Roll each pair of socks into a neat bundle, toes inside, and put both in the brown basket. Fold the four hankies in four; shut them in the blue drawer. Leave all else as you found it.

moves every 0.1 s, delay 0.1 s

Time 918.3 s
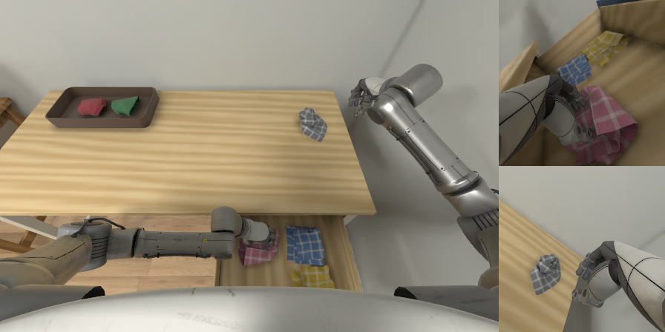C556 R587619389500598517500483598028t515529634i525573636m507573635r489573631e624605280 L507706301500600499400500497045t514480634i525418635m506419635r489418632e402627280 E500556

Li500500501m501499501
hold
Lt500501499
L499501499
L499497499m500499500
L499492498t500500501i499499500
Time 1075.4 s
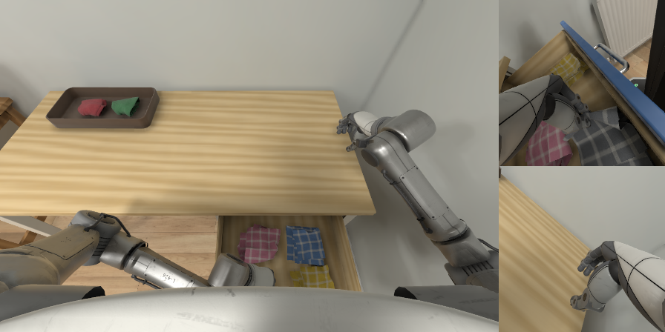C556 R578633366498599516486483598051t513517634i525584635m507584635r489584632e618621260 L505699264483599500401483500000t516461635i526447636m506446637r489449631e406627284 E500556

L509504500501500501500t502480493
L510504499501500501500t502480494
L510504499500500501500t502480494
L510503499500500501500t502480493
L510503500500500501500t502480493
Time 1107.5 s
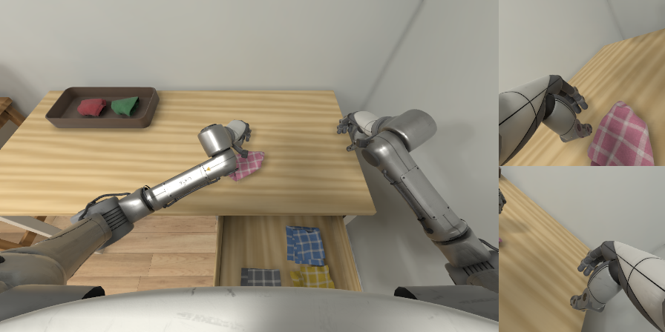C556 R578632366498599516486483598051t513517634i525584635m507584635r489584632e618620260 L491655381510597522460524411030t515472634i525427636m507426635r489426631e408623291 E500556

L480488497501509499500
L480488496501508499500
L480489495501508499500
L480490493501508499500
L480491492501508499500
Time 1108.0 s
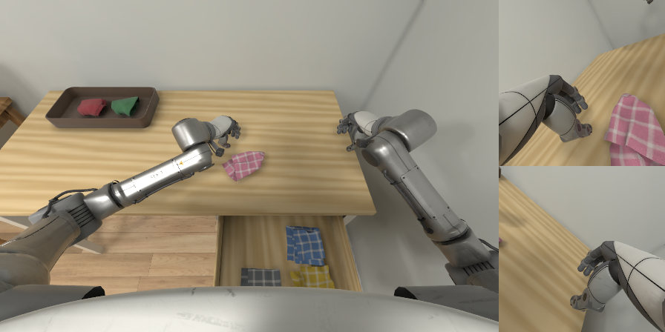C556 R578632366498599516486483598051t513517634i525584635m507584635r489584632e619620259 L480649379515596522447527420030t515472634i525427636m507426635r489426631e392615290 E500556

L480492491501507499500
L480493490501507499500
L480493489501507499500
L481494489501507499500
L482495489501507499500
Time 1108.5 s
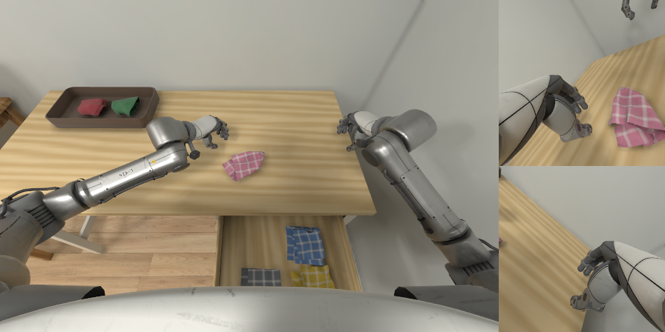C556 R578632366498599516486483598051t513517634i525584635m507584635r489584632e619620260 L470645374520595522437530428030t515472634i525427636m507426635r489426631e378606285 E500556

L485496490500506499500
L489498493500504499500
L494499496
hold
L500499499
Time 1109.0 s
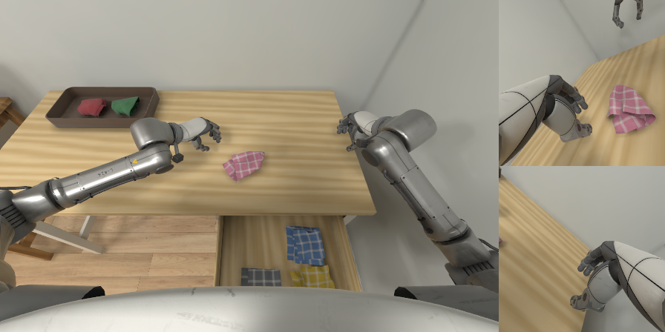C556 R578632366498599516486483598051t513517634i525584635m507584635r489584632e619620260 L465644371522595522433531432030t515472634i525427636m507426635r489426631e372601283 E500556

hold
Li500499500
L501501497500501501500
L504503494499502502500
L506505492498502503500
L508507490497502503500e503497507
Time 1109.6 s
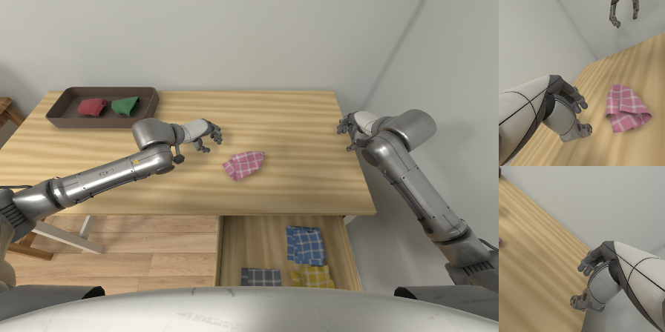C556 R578632366498599516486483598051t513517634i525584635m507584635r489584632e619620260 L466646369520596520431528433030t515473634i525426636m507426635r489426631e373600284 E500556

L509508490497502503500
L508509491497502504500
L508509491497503504500
L509510492497503504500
L509511494496503504500
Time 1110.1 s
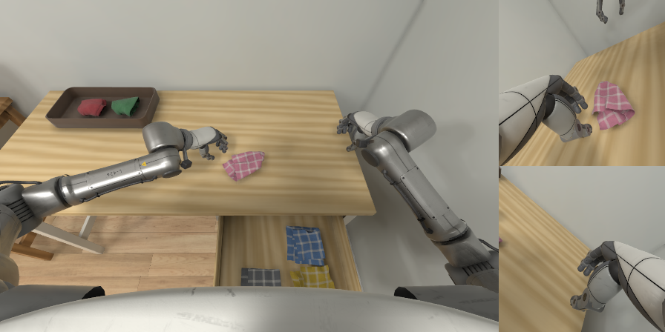C556 R578632366498599516486483598051t513517634i525584635m507584635r489584632e619621260 L471652364514598513426519435030t515473634i525426636m507426635r489426631e375600288 E500556

L508512495496503504500
L507512497497502504500
L507513497496502504500
L507513499496503504500
L506513502497502504500
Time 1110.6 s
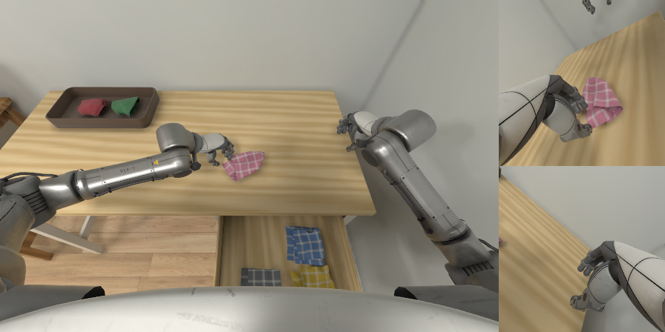C556 R578632366498599516486483598051t513517634i525584635m507584635r489584632e619621260 L475659363507600505422509438030t515473634i525426636m507426635r489426631e380600294 E500556

L506514503498502504500
L505513504498502503500
L504514503498501503500
L503513502498501502500
L502511501
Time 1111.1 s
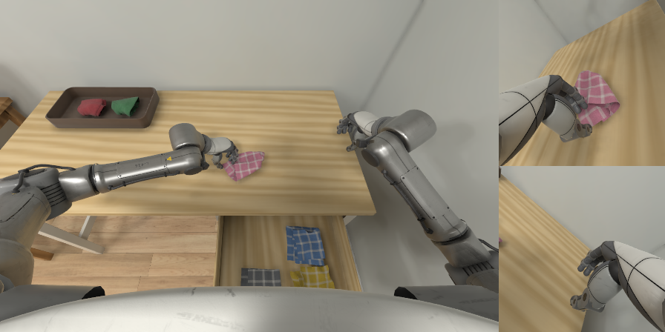C556 R578632366498599516486483598051t513517634i525584635m507584635r489584632e619620259 L477668365501600501420501440030t515473634i525426636m507426635r489426631e386601299 E500556

L501508500500500501500
L500504499
hold
hold
L501499501500500499500
L503500502
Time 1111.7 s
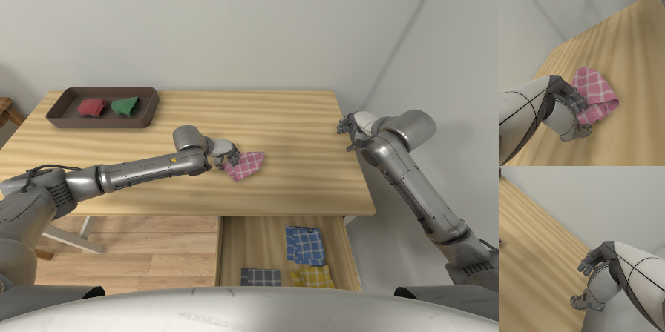C556 R578632366498599516486483598051t513517634i525584635m507584635r489584632e619621259 L478670365500600500420500440030t515473634i525426636m507426635r489426631e387602299 E500556

L504500502
L504500502
L504499502
L504499502
L503499503
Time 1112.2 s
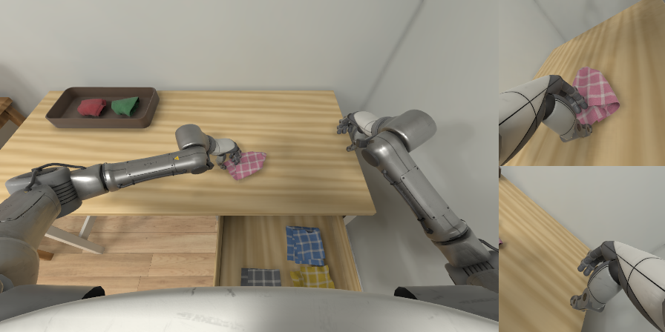C556 R578632366498599516486483598051t513517634i525584635m507584635r489584632e619621259 L480670367501600500420501440030t515473634i525426636m507426635r489426631e390603300 E500556

L503499502
L502499501
hold
L500499499
hold
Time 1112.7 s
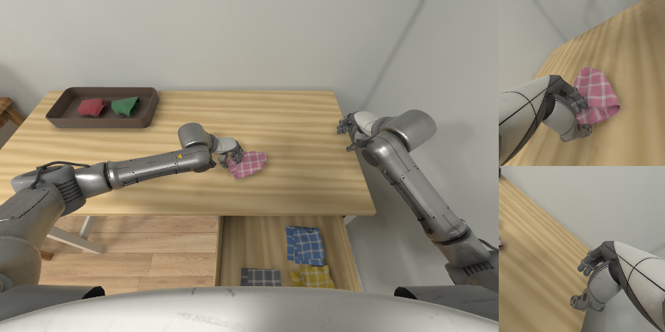C556 R578632366498599516486483598051t513517634i525584635m507584635r489584632e619621259 L481670368501600500420501440030t515473634i525426636m507426635r489426631e391603301 E500556

hold
hold
L501501500500499500500
L502502501
L502501500
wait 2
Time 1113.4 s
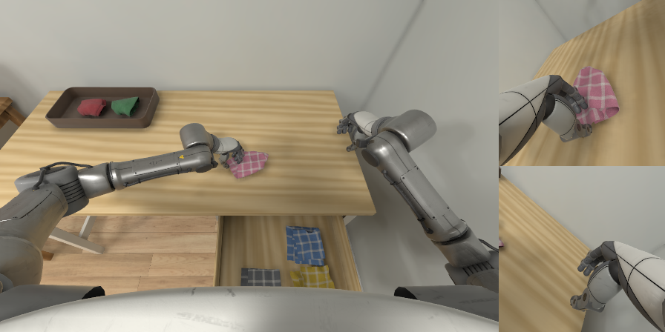C556 R578632366498599516486483598051t513517634i525584635m507584635r489584632e619621259 L482671368501600500420501439030t515473634i525426636m507426635r489426631e392604301 E500556

hold
L499500499
L499502499
L499503499
L500504499i499500499
hold
L499503499500500500500
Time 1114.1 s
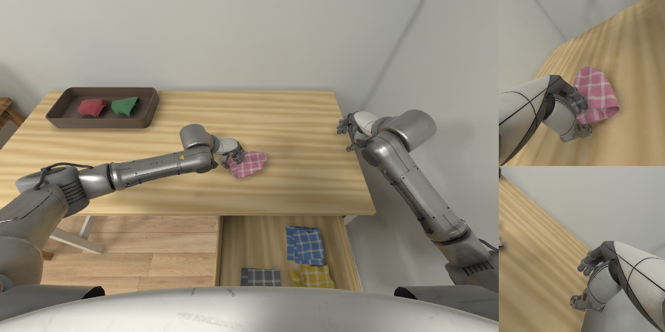C556 R578632366498599517486483598051t513517634i525584635m507584635r489584632e619621260 L482672369501600501420501440030t515473634i525427635m507426635r489426631e392604302 E500556

L499502499
Li500499501
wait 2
Lt501497500i501501500m500503500r500503500
L498502498t501495500i501504500m500505500r500504500
L498503498r500504500
L498503498t501495500i500504500m500505500r500504500
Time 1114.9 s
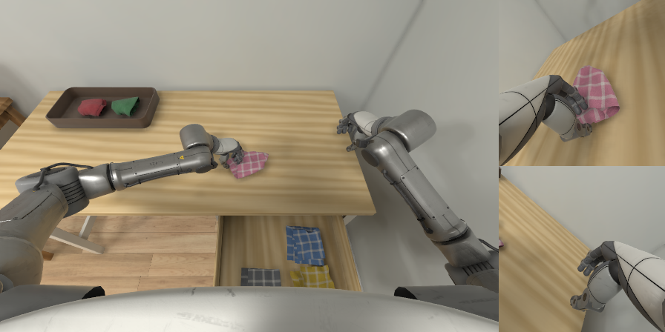C556 R578632366498599516486483598051t513517634i525584635m507584635r489584632e619621260 L482672368501600501420501440025t515471635i525429635m507430635r489429631e392604301 E500556

L498502498t501494500i500504500m500505500r500504500
L498502498i500504500m500505500r500504500
L498502498t501494500i500504500m500505500r500504500
L498503497t501493499i500505500m500505500r500504500
Lt501493499m500505500r500505500
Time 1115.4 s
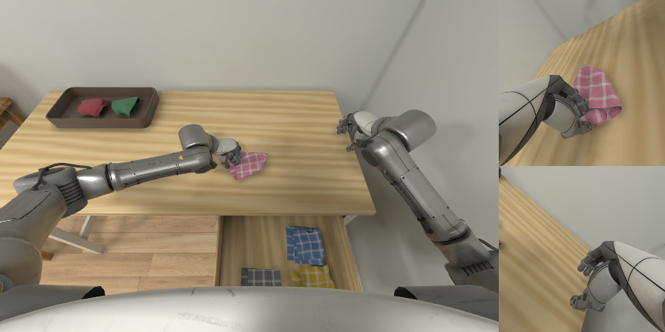C556 R578632366498599516486483598051t513517634i525584635m507584635r489584632e619621260 L481671368501600501420501440014t516467635i525435635m507438635r489435631e391604301 E500556

L499503498t501493499i500505500m500505500r500505500
L498502498t501495500i500505500m500505500r500505500
L497503497t501496500m500505500r500505500
Lt501496500i499505500m500505500r500505500
Lt501495500i500505500m500506500r500505500
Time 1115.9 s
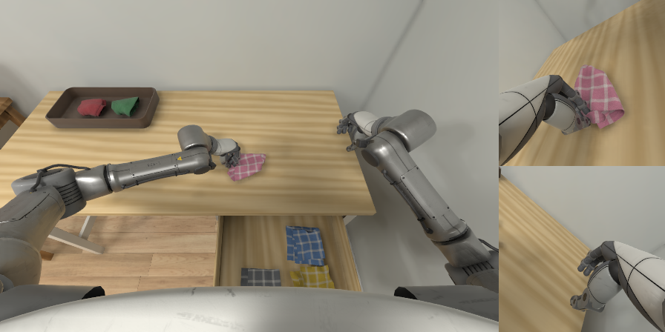C556 R578632366498599516486483598051t513517634i525584635m507584635r489584632e618621260 L481671368501600501420502440001t517459635i525441636m507444636r489443631e390604300 E500556

Li500505500r500505500
Lt500498499i500506499m500502499r500504500
Lt501494498i499503499m499504498
Lt502487497i498506498m499505498
Lt502482495i498507497m499507497
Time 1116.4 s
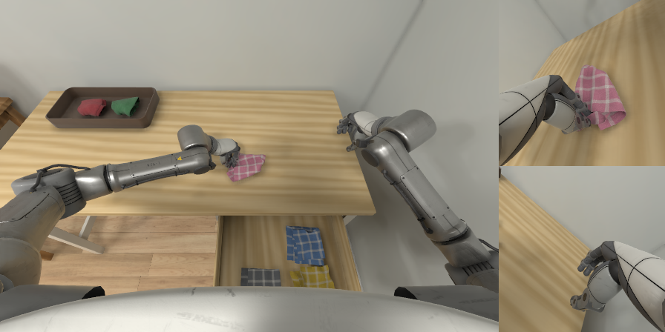C556 R578633366498599516486483598051t513517634i525584635m507584635r489584632e618621260 L481671368501600501420501440000t517460635i525444636m506446636r489449631e390604300 E500556

Lt502480494i498509497
L499504498t502481493i498509496
Lt502481493
Lt502481493
L499499499t502481494
L499499498t502481494
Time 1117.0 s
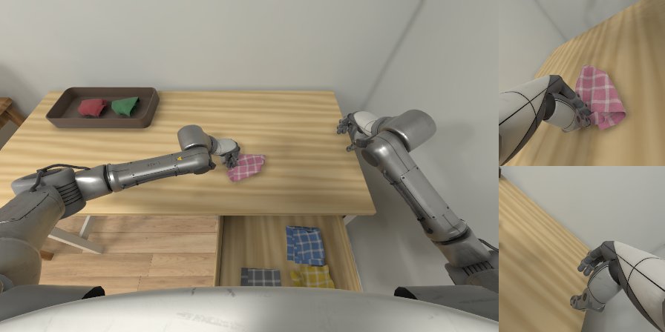C556 R578632366498599516486483598051t513517634i525584635m507584635r489584632e619621260 L481671368501600501420501440000t517459635i525444636m506446636r489449631e390604300 E500556

L499498498t502481494
L498494498t502482493m500508496
L498491498t502482493
L498489499t502482493
L498489500t502481493
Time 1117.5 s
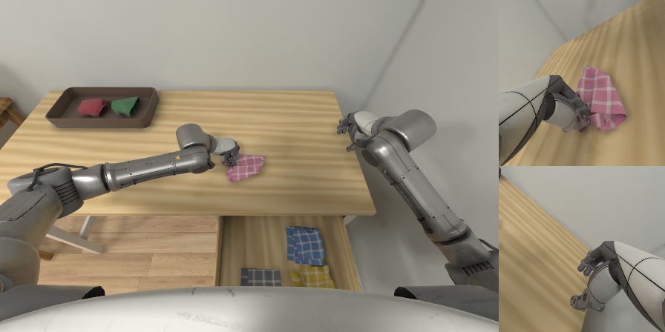C556 R578632366498599516486483598051t513517634i525584635m507584635r489584632e619620259 L480669367501600501420501440000t517459635i525444636m507446637r489449631e389602300 E500556

L499489500t502481494
L499489499t502481494
L498489499t502481494
L498489499t502482493
L498489499t502482493
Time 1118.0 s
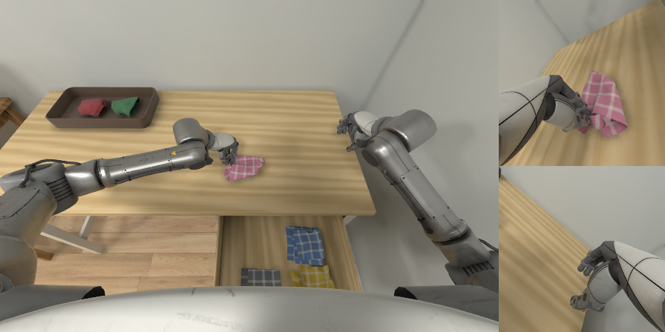C556 R578632366498599516486483598051t513517634i525584635m507584635r489584632e619620259 L479663367501600501420501440000t517458635i526444636m507445637r489449631e387600301 E500556

L498490499t502482493
L499490499t502481494
L499491499t502481494
L499492499t502481494
L499495499t502482493
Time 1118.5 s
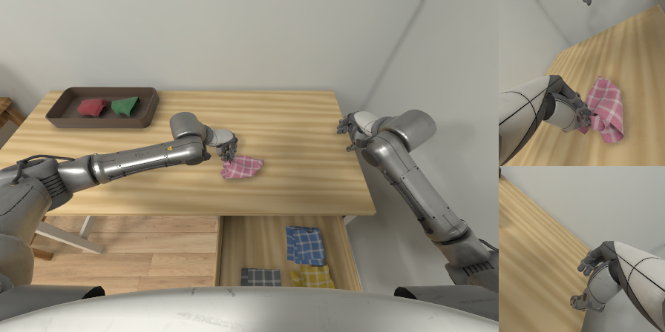C556 R578632366498599516486483598051t513517634i525584635m507584635r489584632e619621259 L479658367501600501420501440000t517458635i526444636m507445637r489449631e386597302 E500556

Lt502482493
Lt502482493
Lt502481494
Lt502481494
R498499499500500501500t501504500i500497500m500497500r500496500 L499496499t502481494
R496498498499500503500t501505500i500495500m500495500r500495500 L499492499500499500500t502482493
R493498497499500506500t501505500r500494500 L499486499501497499500t502482493
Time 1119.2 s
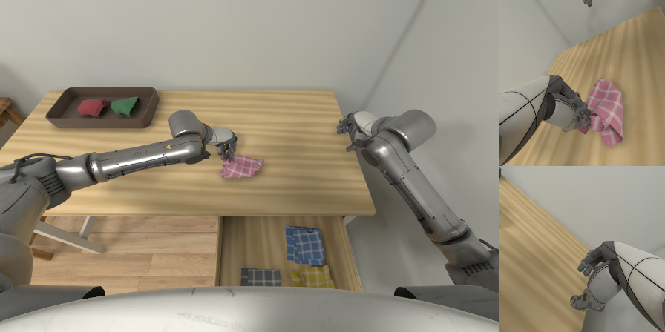C556 R577632366496599516486484598047t513519634i525583635m507582635r489582632e618621260 L478657367501600501421501439000t517458635i526444636m507445637r489449631e385596302 E500556

R490498496498499509500t501504500i500495500m500495500 L498481498501497499500t502482493
R488499495498499510500t500502500i500499500m500499500 L497478498501496499500t502481494
R487499495498499510500t500507499i500497500m500498500 L498476499502496498500t502481494
R486499496497500510500t500501500 L498476499502496498500t502481494
R486499496497500511500t500503500i500497500m500498500 L497477499501496498500t502482493
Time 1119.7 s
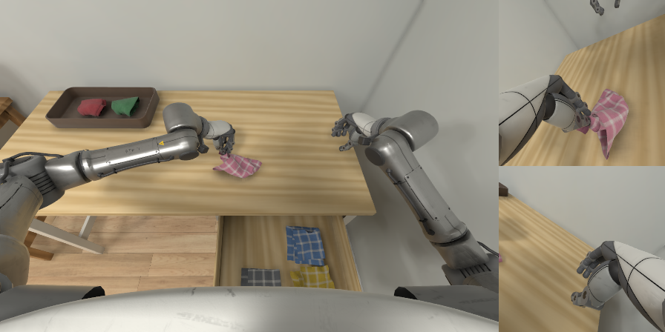C556 R571632364480597512488485598035t515526634i525577635m507577635r489578632e616623259 L478646367503600503425505434000t517458635i526444636m507446637r489449631e382594301 E500556

R486500496498499511500t500498500i500499500m500499500 L497477499501496498500t502482493
R486500496498499511500t500499500 L497477498502497499500t502482493
R486499496498500510500i500501500 L497477498502496499500t502481494
R485499497498500509500 L497477499502495498500t502481494
R484500497498499509500 L496478499503494498500t502481494
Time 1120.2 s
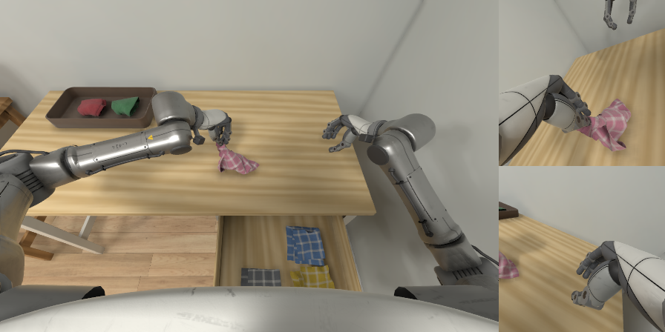C556 R563632362461592508490488599035t514525634i525576635m507576635r489578632e613625257 L476633367506600507430509429000t517459635i526444636m507446637r489449631e379592300 E500556

R484501497498500510500 L495478499503494498500t502482493
R484501497498500510500 L495477498503494498500t502482493
R484500497498500509500 L495477498503494498500t502482493e495494499
R483501497498500509500 L494478498503494498500t502481494
R483501497498500509500 L494478498503494497500t502481494
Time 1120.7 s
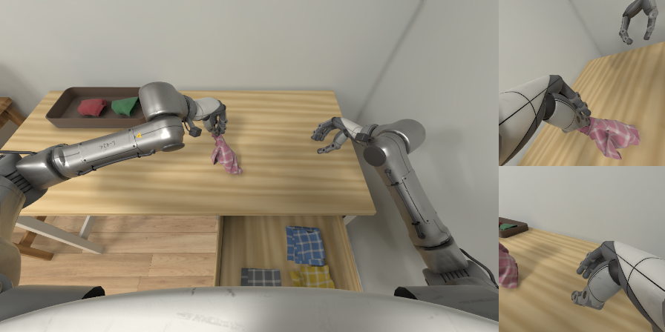C556 R553633361445584504491490599035t514525634i525577635m507576635r489578632e608629256 L474621367509599513440516422000t517459635i526444636m507446637r489449631e376590299 E500556

R482501497498500509500 L494478498503494497500t502481494
R483502498498500509500 L494478498503494498500t502482493
R483502498498500509500 L494478498503494498500t502482493
R483501498499500509500 L494478499503494498500t502482493
R482501497499500509500 L495477499503494498500t502481494
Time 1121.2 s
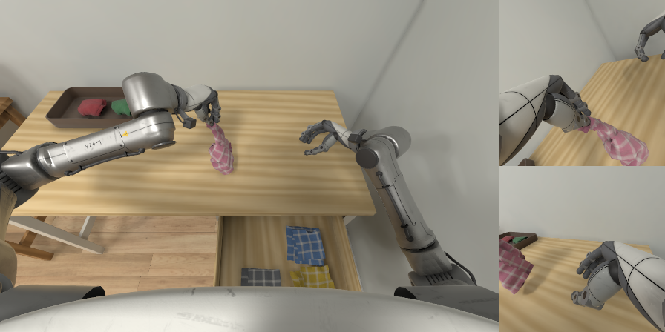C556 R543633360432573500493493599035t514525634i525577635m507576635r489578632e602633255 L471610367512597520450523417000t517459635i526444636m507446637r489449631e374588297 E500556

R482502497498500508500 L495477498503494499500t502481494
R482501498498500508500 L495477497503493499500t502481494
R482501498499500508500 L496478497504492499500t502482493
R481502498499500509500 L496478497504492498500t502482493
R481502498499500509500 L496477497504493498500t502482493
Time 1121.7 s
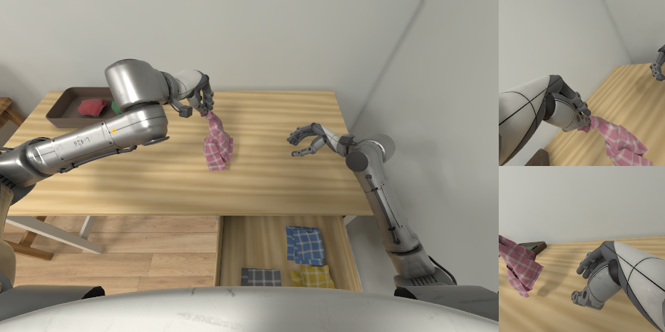C556 R533634359421561498494494600035t514525634i525577635m507576635r489578632e594637254 L468598367511595527462530412000t517458635i526444636m507446637r489449631e375587299 E500556

R481502498499500508500e482508498 L496477496504493499500t502482494e501493506
R481502498499500508500 L495478496504493499500t502481494
R484501498499500507500 L496481497503493499500t502481494
R488501498499500505500 L497484497502495499500t502482494
R493500498499500504500 L499490498501497500500t502482493
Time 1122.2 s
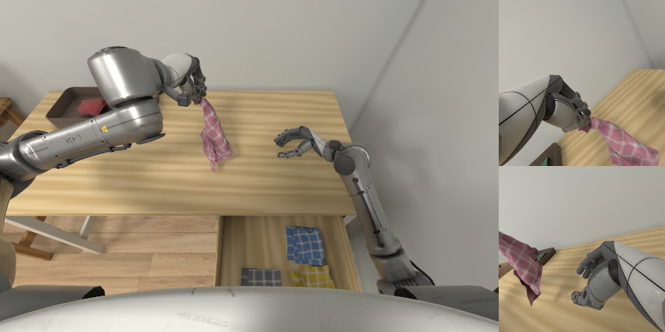C556 R523635359413549497494496600035t514525634i525577635m507576635r489578632e587640253 L466586366510593535475537410000t517458635i526444636m507446637r489449631e376584302 E500556

R497499499 L500496499t502482493
Lt502482493
R500499499 Lt502482494
L500499498t502481494
Lt502481494
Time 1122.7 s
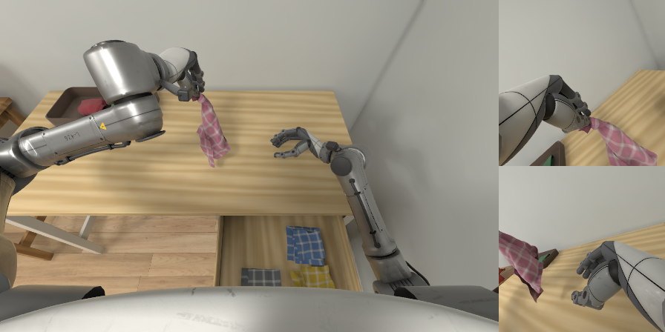C556 R521635359412547497494496600035t514525634i525577635m507576635r489578632e586640252 L465585366509593536476537410000t517459635i526445635m507446637r489449631e376583302 E500556

Lt502482494
Lt502482493
Lt502482493
Lt502482493
Lt502482494
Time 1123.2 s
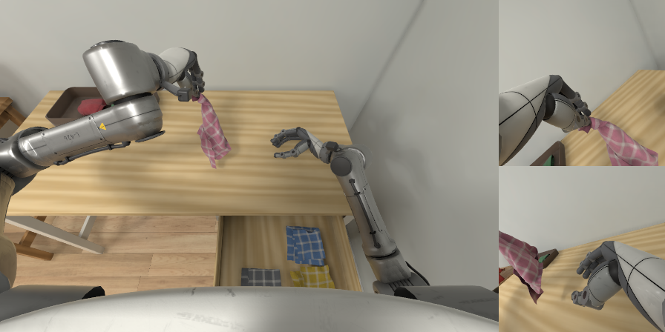C556 R521635359412547497494496600035t514525634i525577635m507576635r489578632e586640252 L465585366509593536476537410000t517459635i526445635m507446637r489449631e376583302 E500556

L501499499t502481494
Lt502481494
Lt502482494
Lt502482493
Lt502482493
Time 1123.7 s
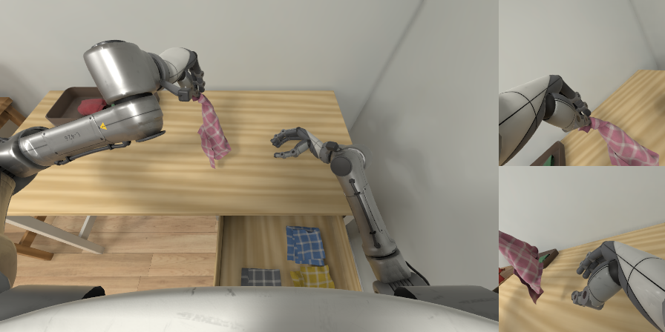C556 R521635359412547497494496600035t514525634i525577635m507576635r489578632e586640252 L465585366509593536476537410000t517458635i526444636m507446637r489449631e376583302 E500556

Lt502482493
Lt502482494
Lt502481494
Lt502481494
Lt502482494
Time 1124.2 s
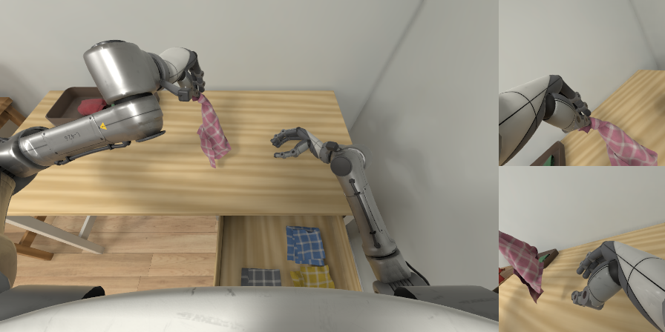C556 R521635359412547497494496600035t514525634i525577635m507576635r489578632e586640252 L465585366509593536476537410000t517458635i526444636m507446637r489449631e376583302 E500556

Lt502482493
Lt502482493
Lt502482493
Lt502482494
Lt502481494
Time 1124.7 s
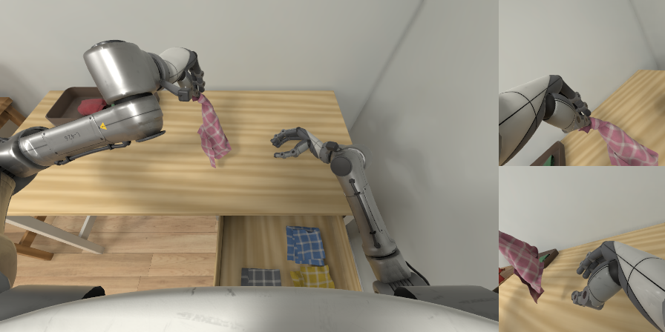C556 R521635359412547497494496600035t514525634i525577635m507576635r489578632e586640252 L465585366509593536476537410000t517459635i526445635m507446637r489449631e376583302 E500556

Lt502481494
Lt502482494
Lt502482493
Lt502482493
L501499498501502500500t502482493
R500499500500499500500 L502500498500505500500t502482494
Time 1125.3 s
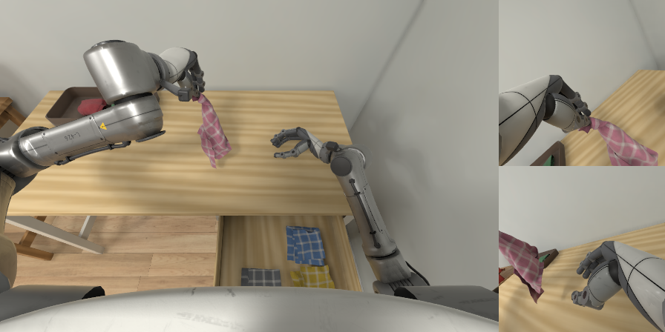C556 R521635359412547497494496600035t514525634i525577635m507576635r489578632e586640252 L466585366510593536475537411000t517459635i526445635m507446637r489449631e376583302 E500556

R500499500500497500500 L503500498500508500500t502481494
R500499501500496500500 L503501498500510500500t502481494
R500499501500496500500 L503501497499511500500t502481494
R500499500500496500500 L503501497499511500500t502482493
R499498500500496500500 L503501497500511500500t502482493
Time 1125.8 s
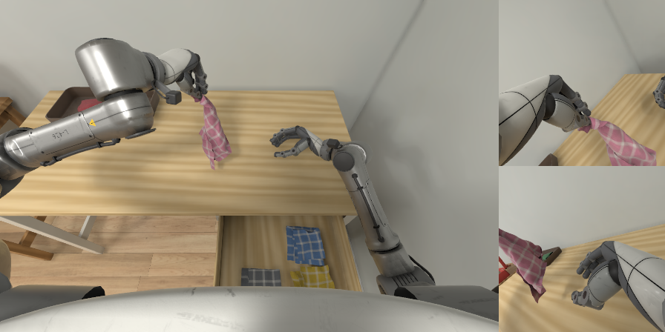C556 R521635359412547491488497599035t514525634i525577635m507576635r489578632e589638256 L467586365515593532459536416000t517458635i526444636m507445637r489449631e372581298 E500556

R499498500500496500500 L504501497500512500500t502482493
R500499501500496500500 L504501497499512500500t502481494
R500499501500496500500 L503500498499511500500t502481494
R500498501500496500500 L504500498500511500500t502481494
R499499500500496500500 L504501497500511500500t502482494
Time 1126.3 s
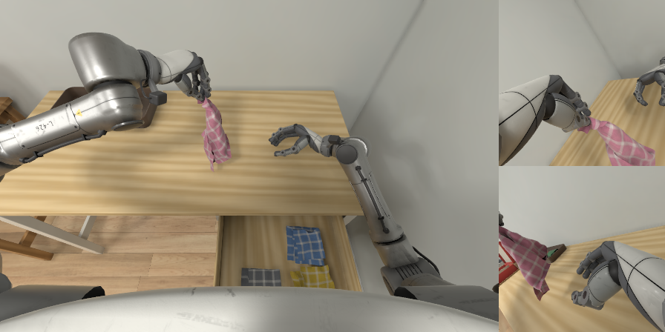C556 R520634360413547484480497598035t514525634i525577635m507576635r489578632e592636260 L469586364522594528442535427000t517458635i526444636m507445637r489449631e367577296 E500556

R499499500500496500500 L504501497499511500500t502482494
R499498500500496500500 L504501497499511500500t502482494
R500498501500496500500 L504501497500511500500t502482494
R500499501500496500500 L504501497500512500500t502482494
R499499501500496500500 L505501497499511501500t502482494
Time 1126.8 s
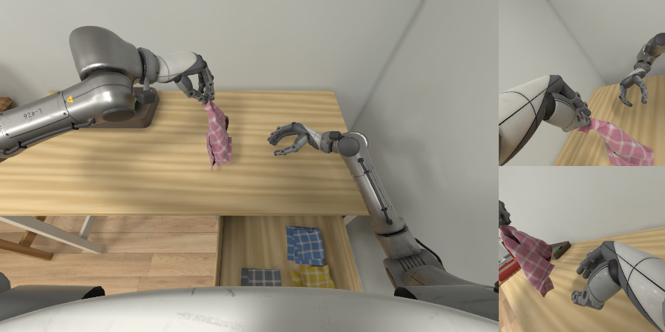C556 R520634360415547477473497596035t514525634i525577635m507576635r489578632e594634265 L472588363527594522427535441000t517458635i526444636m507445637r489449631e365571295 E500556

R499498501500496500500 L505501497499511501500t502482494
R499499501500496500500 L505501496500511501500t502482494
R499498500500496501500 L505500496500511500500t502482494
R499498500500496501500 L505501496499511500500t502482494
R499499501500496500500 L505501496499512501500t502482494
